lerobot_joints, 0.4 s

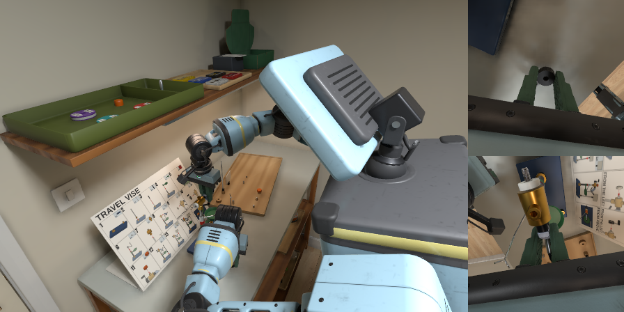R joints 120 10 -110 69 -71 84 -36, 545 -62 223, 0 -7 -100, 100 2 -1, 13. L joints 73 14 -78 95 -118 96 3, 408 11 38, -1 0 -100, -96 -28 1, 24. Torso joints 494. Base. Camera 86 508 782, 45 -75 -48, -87 -49 -4
{"right_j1.pos": 119.8, "right_j2.pos": 9.7, "right_j3.pos": -110.1, "right_j4.pos": 69.1, "right_j5.pos": -70.5, "right_j6.pos": 83.8, "right_j7.pos": -36.1, "right_grip.pos": 12, "left_j1.pos": 73.1, "left_j2.pos": 14.0, "left_j3.pos": -77.5, "left_j4.pos": 95.5, "left_j5.pos": -118.5, "left_j6.pos": 96.5, "left_j7.pos": 2.8, "left_grip.pos": 22, "t1.pos": 493.9, "forward.pos": 0.0, "left.pos": 0.0, "turn_left.pos": 0.0}

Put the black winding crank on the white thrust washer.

{"right_j1.pos": 119.8, "right_j2.pos": 9.7, "right_j3.pos": -110.1, "right_j4.pos": 69.1, "right_j5.pos": -70.5, "right_j6.pos": 83.8, "right_j7.pos": -36.1, "right_grip.pos": 0, "left_j1.pos": 73.9, "left_j2.pos": 13.9, "left_j3.pos": -76.9, "left_j4.pos": 96.1, "left_j5.pos": -117.5, "left_j6.pos": 97.6, "left_j7.pos": 3.2, "left_grip.pos": 0, "t1.pos": 493.9, "forward.pos": -0.1, "left.pos": 0.0, "turn_left.pos": 0.0}
